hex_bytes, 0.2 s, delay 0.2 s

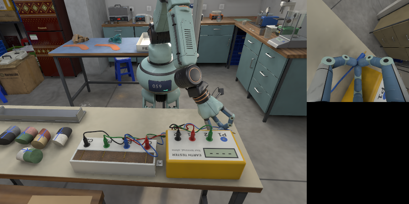R 256 471 503, 58 79 -21, 6 -31 -95, 6, tips 0 -11 132, 8 5 131, -10 6 132. Base. Camera 516, -2 56 83, 100 3 0

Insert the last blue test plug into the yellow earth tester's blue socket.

80D8007C88307FB7D8FAA800800800800800800800800800800800800
